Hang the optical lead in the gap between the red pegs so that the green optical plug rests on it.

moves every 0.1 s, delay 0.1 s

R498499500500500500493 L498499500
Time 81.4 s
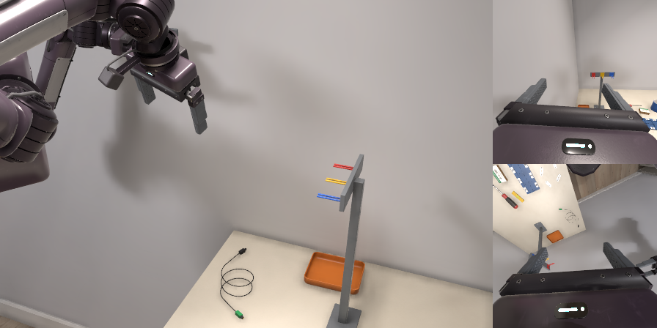C528 R472590464508590543421480558110e407551387 L455591575598507480479517404110e356652588

R501505501501498500500
R504515504502496499487
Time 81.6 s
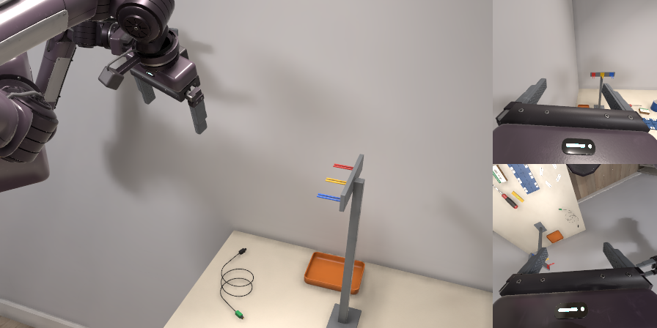C528 R473591464507590543420479557110e408551387 L455590575598507480479517404110e356652588

R509528506502493498500
R513539508503490498484
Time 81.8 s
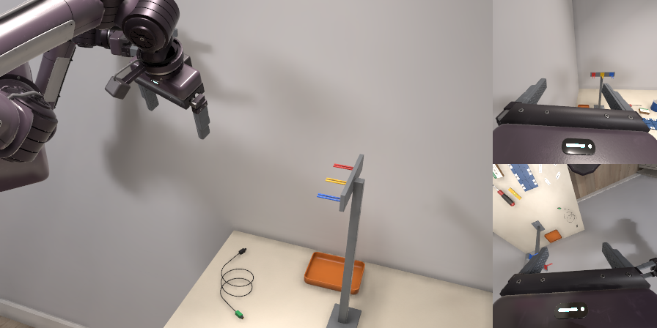C528 R475597466506589545417480552097e411553385 L455590575598507480479517404110e356651588

R515544510504488498500
R515545510505488498493
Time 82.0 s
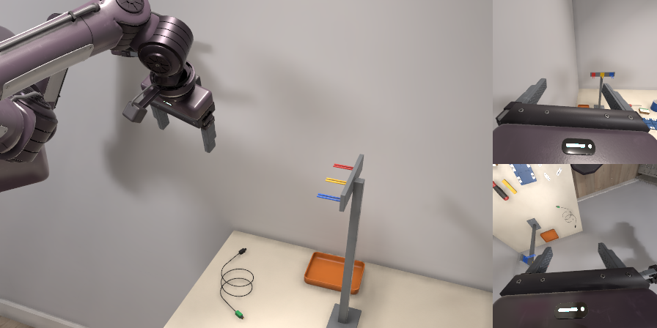C528 R479607468503588548413479544090e416556384 L455591575598507480479517404110e356651588

R513545510505488498500
R513545510504488497493
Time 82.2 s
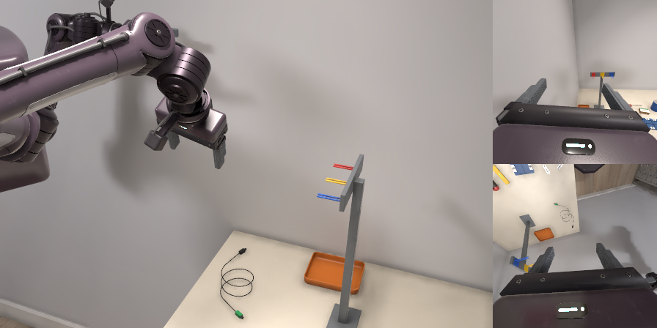C528 R482617470499586552409478534083e422559384 L456591575598507480479517404110e356651588

R513545511504489497500
R513545511504489497494
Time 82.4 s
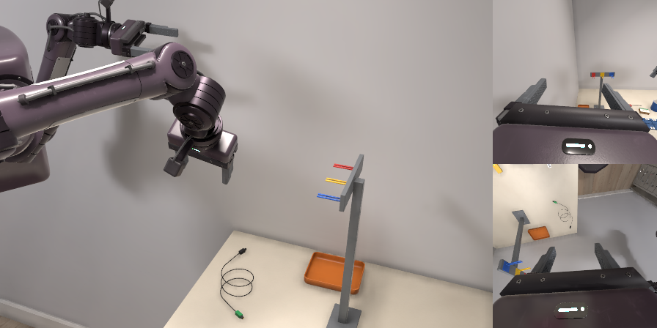C528 R485627473496584554406479525076e429561385 L455590575598507480479517404110e356651588

R513546510504488497500
R513546510505488498493
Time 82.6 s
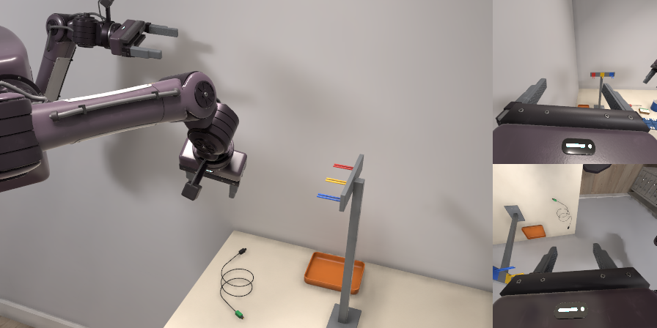C528 R488635474493583556404480518070e432563385 L455590575598507480479517404110e356651588

R513546510505489498500
R512545510504489497494
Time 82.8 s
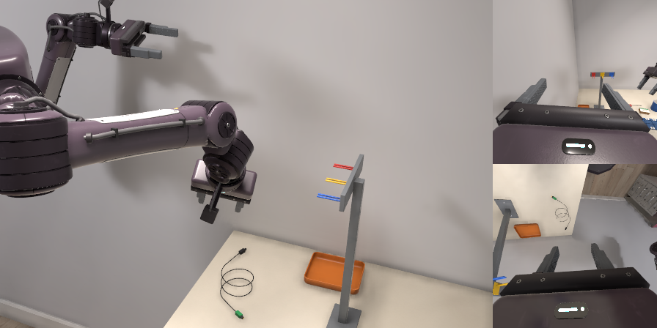C528 R492648477487580559402480506063e444571387 L456591575598507480479517404110e356651588

R511545510504488497500
R511545510504488497493
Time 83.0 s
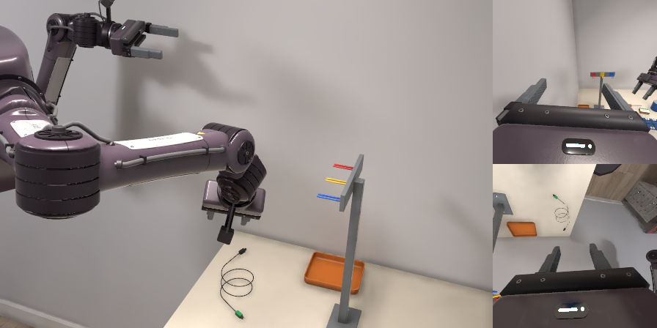C528 R495659480483578560402482496057e451582389 L456591575598507480479517404110e356651588

R510546510504489497500
R509546511504489498493
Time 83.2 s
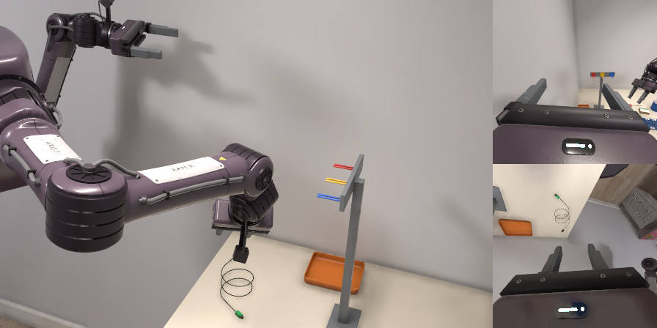C528 R497669482480577561402484487050e455597392 L456591575598507480479517404110e356651588

R508546512504488498500
R508545512504488497497e518542532
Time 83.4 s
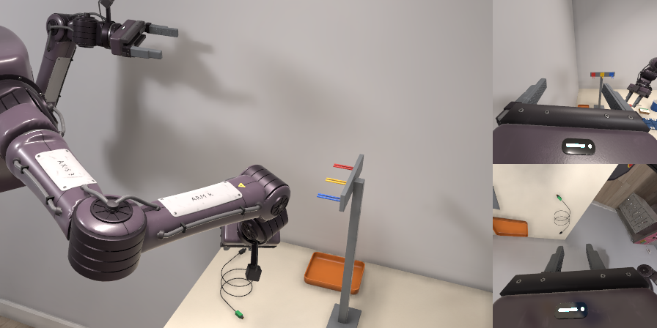C528 R499677484476575562403485480043e457604395 L456591575598507480479517404110e356651588

R507546512504488497500e520527534
R506546512504488497500e523516536
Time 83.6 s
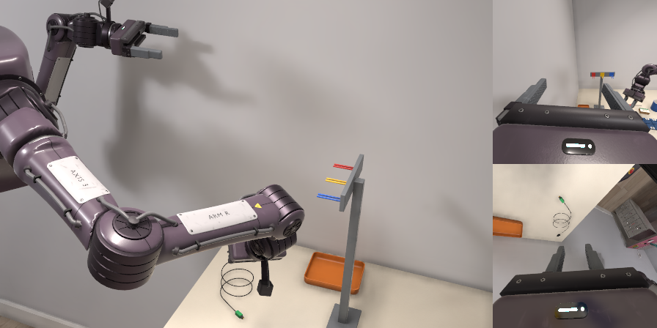C528 R502690487470573561406488468040e463616406 L455591575598507480479517404110e356651588

R505540511503489497500e521511536
R504532508502492498500e518505531
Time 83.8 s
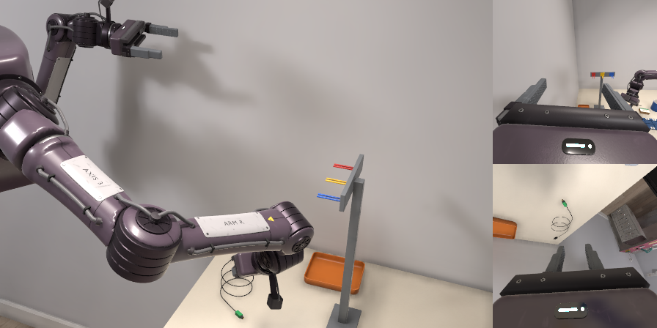C528 R503698489467572561408490461040e465617410 L455591575598507480479517404110e356651588

R502527507502494498500e518496527
R501526506502494498500e519493528
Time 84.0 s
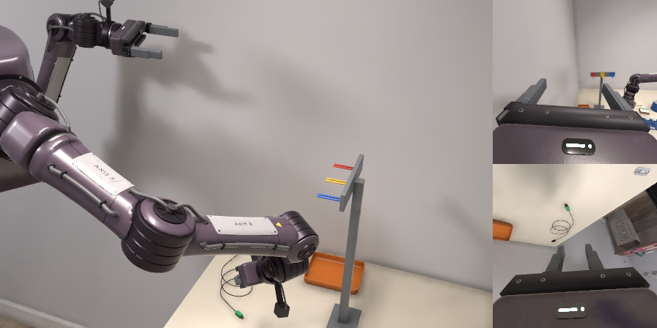C528 R504706491463571560411492455040e471617419 L456591575598507480479517404110e356651588

R500532507503492498500e517498537
R499539509503490498500e514508548
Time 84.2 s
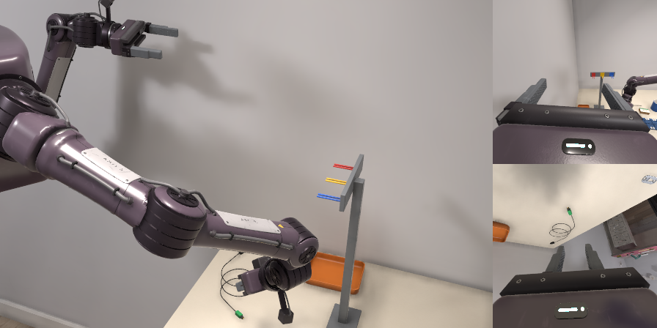C528 R504713493460570560414495449040e475617427 L455590575598507480479517404110e356652588

R498538510503490498500e508515550
R496535509502492498500e500520545
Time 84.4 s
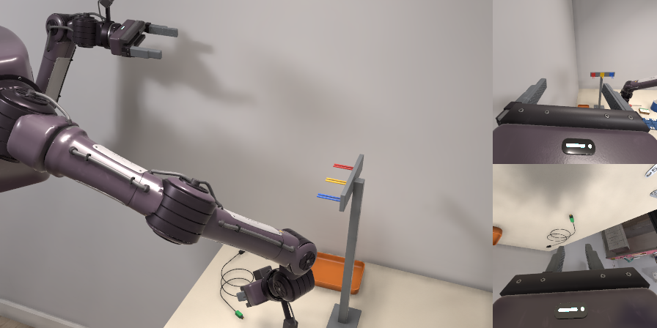C528 R504722495456568558418497442040e476620438 L456591575598507480479517404110e356652588

R494527507502494498500e496519534
R493518505502495498500e495515523
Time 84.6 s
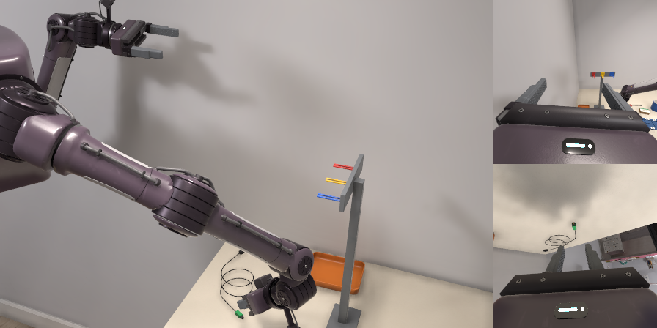C528 R504728497454568557422499438040e475624445 L456591575598507480479517404110e356651588

R495509502e496509513
R497503500e498504506
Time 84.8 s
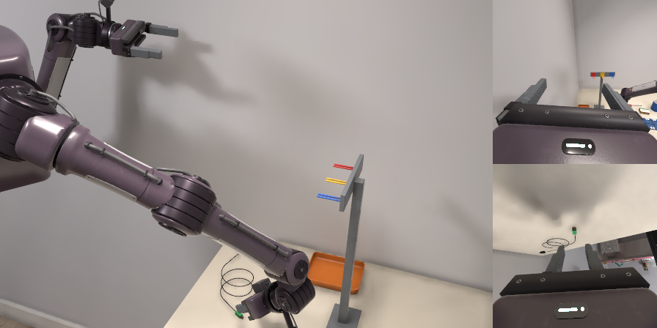C528 R503731498453568557423501436040e475626447 L455591575598507480479517404110e356651588

Re499503504
hold
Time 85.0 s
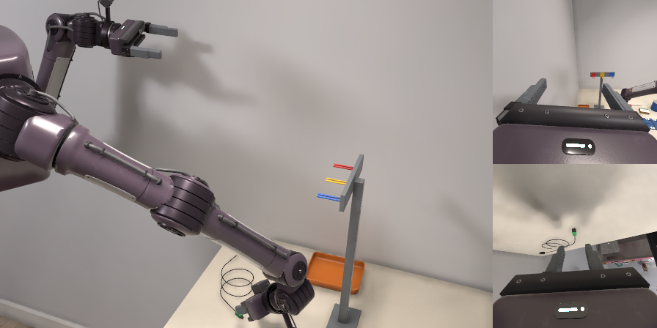C528 R503731498454568557423500436040e475626448 L455590575598507480479517404110e356652588

hold
hold
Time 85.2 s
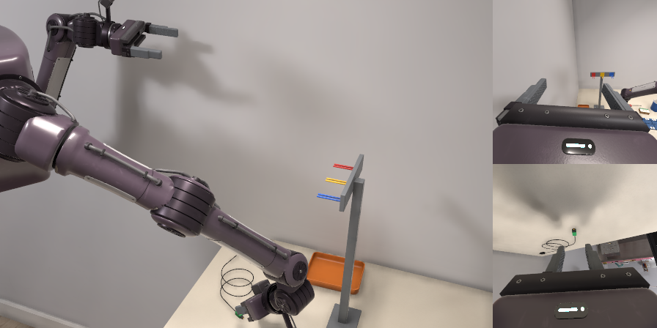C528 R503731498454568557423500436040e475626448 L455591575598507480479517404110e356652588

hold
hold
R496498499
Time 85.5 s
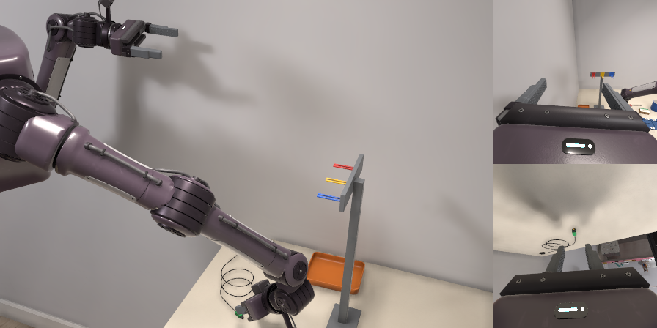C528 R503731498454568557423500436040e475626448 L455591575598507480479517404110e356651588

hold
hold
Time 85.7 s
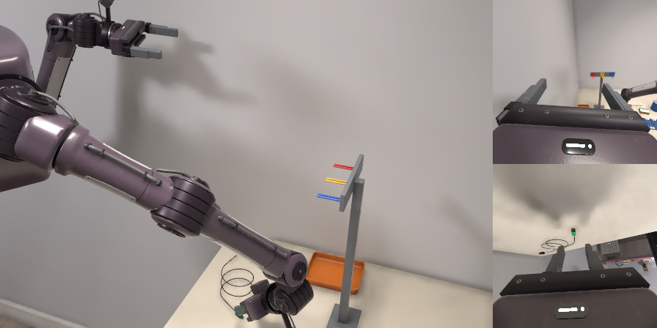C528 R502731497454568557423500436040e475625447 L455591575598507480479517404110e356651588

R498499501500500500497
R496502504e499504507
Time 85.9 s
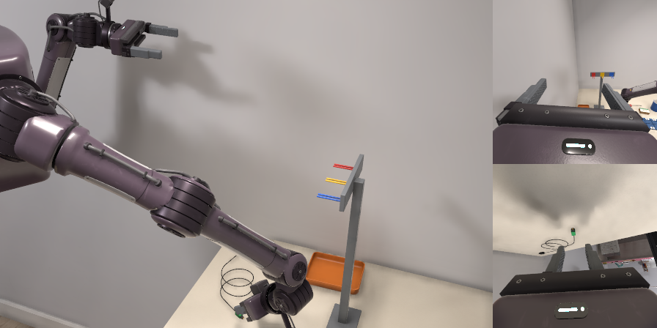C528 R502731498454568557423500436040e475626447 L455591575598507480479517404110e356651588

R494507506e497506508
R492510508e496509511
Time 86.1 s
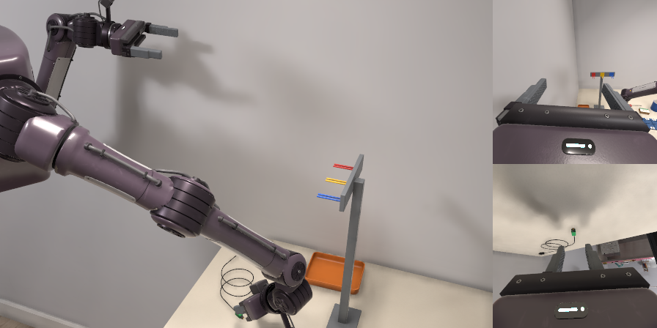C528 R501733499453568557423500436040e474626448 L455591575598507480479517404110e356651588

R491512510500500500500e494511513
R492515509499500500494e492514515
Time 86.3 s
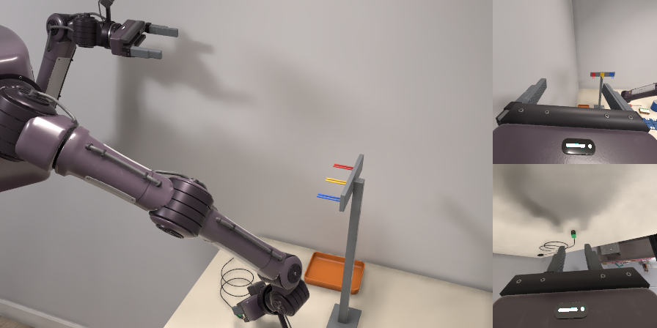C528 R500736501453568557423500436037e473629450 L455591575598507480479517404110e356651588

R494515507499500500493e489517517
R496512504500500500500e488517516
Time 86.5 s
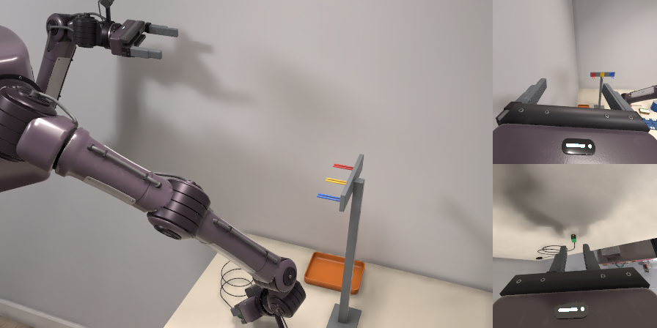C528 R499739503453568556423499436030e471632453 L455591575598507480479517404110e356652588

R497509502e488515514
R497505500e490511510
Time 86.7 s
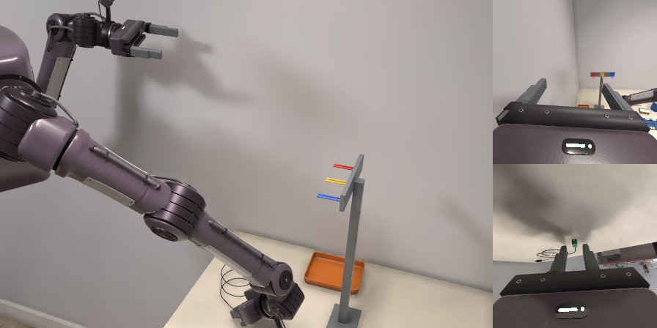C528 R498742503453568556423499436030e469635456 L455591575598507480479517404110e356652588

R498502500e494507506
R498500499e496504504
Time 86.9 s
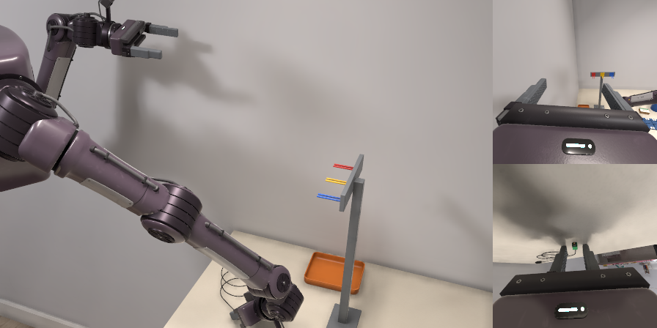C528 R498742503453568556423499436030e468636456 L455590575598507480479517404110e356651588

Re498502503
hold
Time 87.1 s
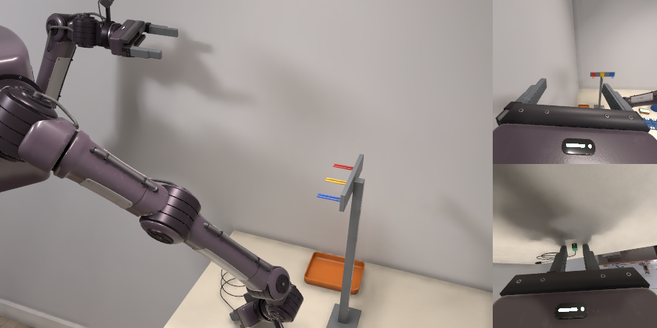C528 R498743503453568556423499436030e467637457 L455590575598507480479517404110e356651588

R498498500500500500470
hold
